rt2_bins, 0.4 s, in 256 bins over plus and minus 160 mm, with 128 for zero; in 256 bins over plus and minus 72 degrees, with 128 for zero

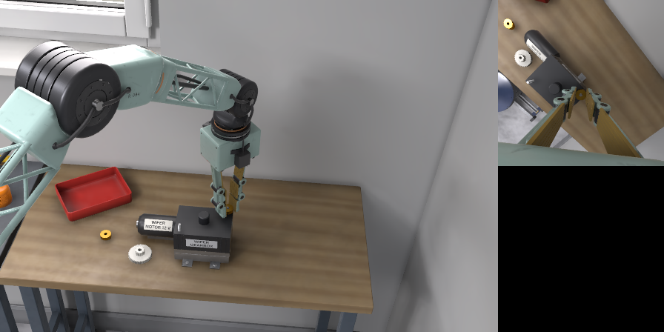R 847 -534 126, 0 0 -100, 63 -78 0, 26. Camera -290 -601 1237, 76 1 -65, 6 -100 5

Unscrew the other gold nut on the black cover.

0 128 128 128 128 128 190 255
